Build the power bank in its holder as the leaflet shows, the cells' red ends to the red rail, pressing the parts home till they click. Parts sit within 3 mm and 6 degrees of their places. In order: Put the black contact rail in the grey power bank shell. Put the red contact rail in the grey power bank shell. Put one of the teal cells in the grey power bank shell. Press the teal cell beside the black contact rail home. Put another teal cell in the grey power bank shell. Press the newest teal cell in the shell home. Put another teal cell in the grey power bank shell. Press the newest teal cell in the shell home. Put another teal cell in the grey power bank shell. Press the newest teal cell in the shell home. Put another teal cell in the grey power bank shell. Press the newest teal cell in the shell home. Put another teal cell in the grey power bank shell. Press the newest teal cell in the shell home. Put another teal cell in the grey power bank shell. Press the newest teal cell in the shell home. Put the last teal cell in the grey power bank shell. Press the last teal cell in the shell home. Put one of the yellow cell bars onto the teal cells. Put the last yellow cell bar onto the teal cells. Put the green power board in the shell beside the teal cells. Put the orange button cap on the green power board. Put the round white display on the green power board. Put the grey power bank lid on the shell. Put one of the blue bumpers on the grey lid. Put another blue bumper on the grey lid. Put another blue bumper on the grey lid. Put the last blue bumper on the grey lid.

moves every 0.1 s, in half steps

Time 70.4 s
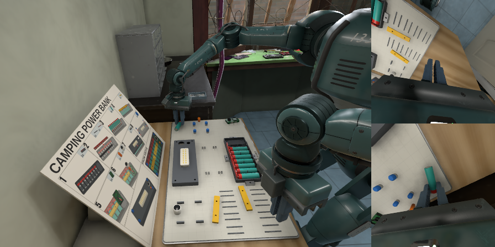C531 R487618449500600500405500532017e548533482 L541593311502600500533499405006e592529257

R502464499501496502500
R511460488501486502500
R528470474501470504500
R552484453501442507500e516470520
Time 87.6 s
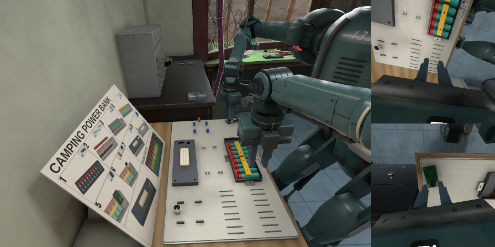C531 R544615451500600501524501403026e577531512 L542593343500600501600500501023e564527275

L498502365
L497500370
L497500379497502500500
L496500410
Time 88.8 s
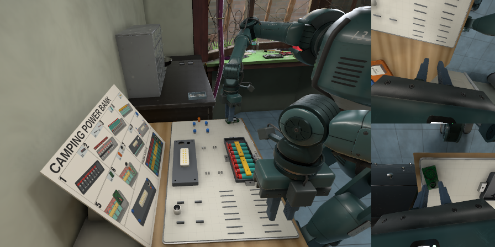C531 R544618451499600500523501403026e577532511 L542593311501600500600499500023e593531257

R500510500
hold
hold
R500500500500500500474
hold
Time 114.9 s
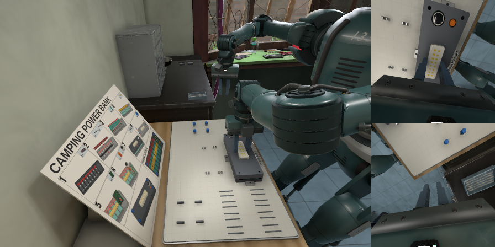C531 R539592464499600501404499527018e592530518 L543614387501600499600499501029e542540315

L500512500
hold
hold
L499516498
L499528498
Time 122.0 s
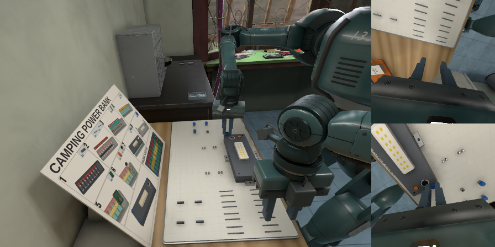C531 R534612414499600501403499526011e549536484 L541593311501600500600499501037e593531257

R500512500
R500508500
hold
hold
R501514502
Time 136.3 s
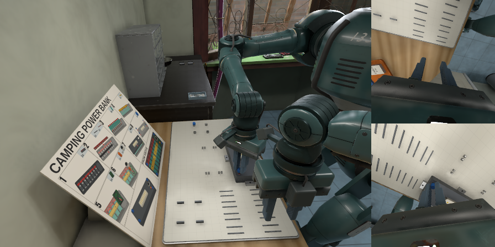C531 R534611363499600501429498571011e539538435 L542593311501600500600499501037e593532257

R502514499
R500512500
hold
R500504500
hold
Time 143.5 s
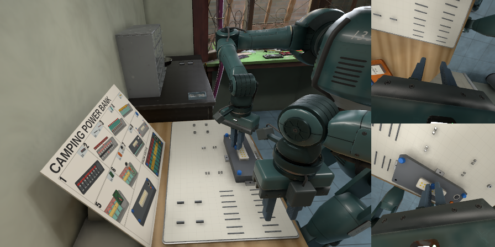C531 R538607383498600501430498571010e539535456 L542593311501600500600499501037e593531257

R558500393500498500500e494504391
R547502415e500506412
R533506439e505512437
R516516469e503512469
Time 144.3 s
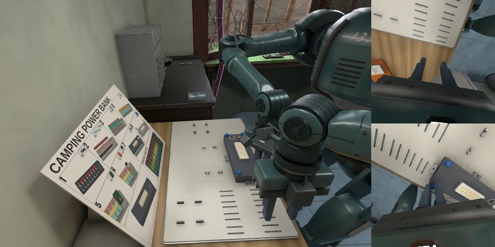C531 R550610363498600501429498571011e539538434 L542593311501600500600499501037e593531257

R498500501
hold
hold
R500506500
R500512500
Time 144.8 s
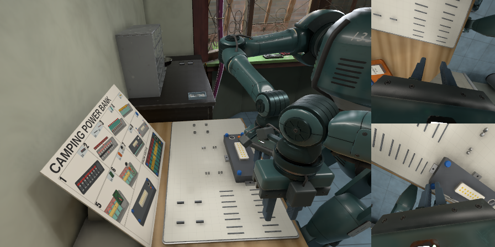C531 R549611363498600501429498571011e539538434 L542593311501600500600499501037e593531257

R500514500
R500512500
R500508500
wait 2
R500512500
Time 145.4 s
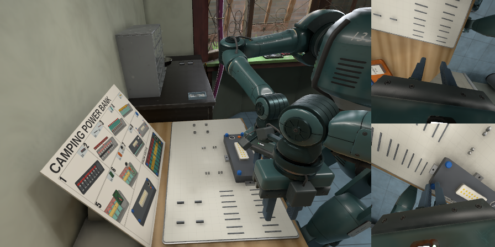C531 R549613363498600501429498571011e539539434 L542593311501600500600499501037e593531257

R500520500
hold
hold
R500508500
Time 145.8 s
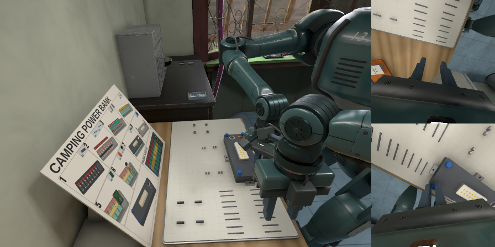C531 R549613363498600501429498571011e539540434 L542593311501600500600499501037e593531257

R500498500
R500496500
R500496500
hold
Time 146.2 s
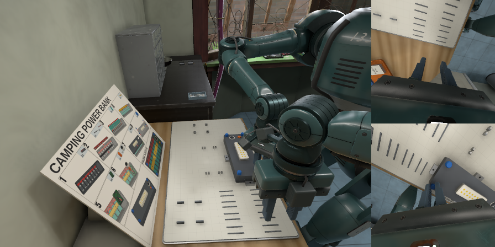C531 R549613363498600501429498571011e539540434 L541593311501600500600499501037e593532257

hold
R500498500500500500510
R500500500500500500509
hold
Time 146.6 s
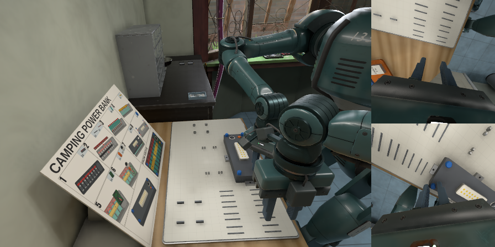C531 R549613363498600500429499571020e539539434 L542593311501600500600499501037e593531257

R498500501
R498486501
R499464506
R497436528
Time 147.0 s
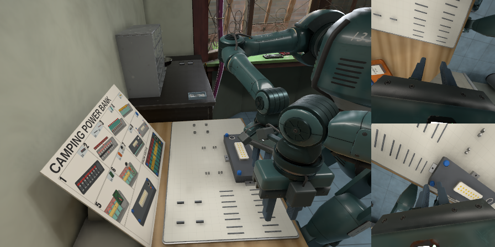C531 R549607364498600501429498571020e539537435 L542593311501600501600499501037e593531257

R493412555500500500540
R490402583
R489404594502502499500
R493426573
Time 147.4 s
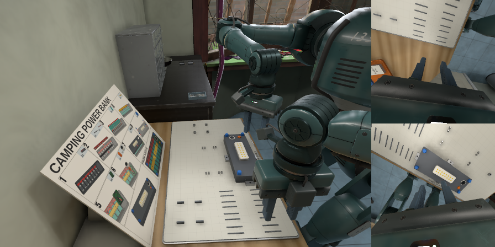C531 R547587381498600500430499571044e539526453 L542593311501600501600499501037e593531257

R498452538
R500478513
hold
R498500501500500500500
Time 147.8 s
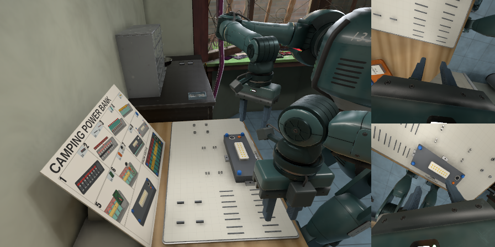C531 R547583384499600501430499571060e540523458 L542593311501600501600499501037e593531257

hold
hold
hold
hold
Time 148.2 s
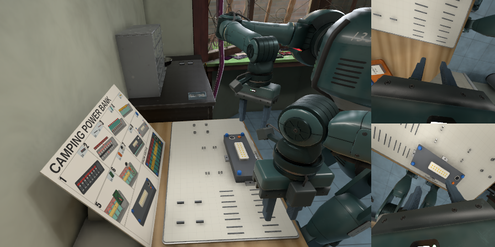C531 R547583384499600501430499571060e540523458 L542593311501600500600499501037e593531257

hold
hold
hold
hold
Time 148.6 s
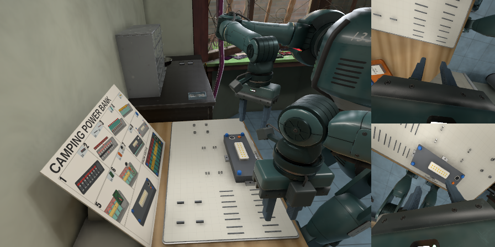C531 R547583384499600501430499571060e540523458 L542593311501600500600499501037e593531257

done
